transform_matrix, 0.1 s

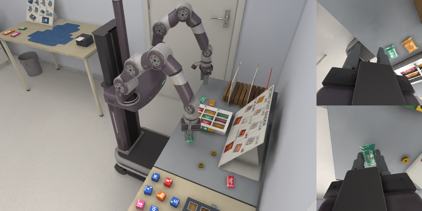R 449 -220 57, 1 -1 -100, 90 44 1, 32. L 359 266 79, 0 -1 -100, 63 -78 0, 46. Base. Camera 714 -1008 1016, -37 65 -66, 89 46 -5
right matrix: -0.436 0.900 0.011 0.449 0.900 0.436 -0.010 -0.220 -0.013 0.006 -1.000 0.057; gripper: 0.032
left matrix: 0.779 0.627 -0.003 0.359 0.627 -0.779 -0.005 0.266 -0.005 0.002 -1.000 0.079; gripper: 0.046
base: 0.000 0.000 0.000

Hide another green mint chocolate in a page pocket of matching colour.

right matrix: -0.717 0.697 0.003 0.435 0.697 0.717 -0.002 -0.167 -0.004 0.001 -1.000 0.060; gripper: 0.029
left matrix: 0.779 0.627 -0.002 0.359 0.627 -0.779 -0.007 0.267 -0.006 0.004 -1.000 0.079
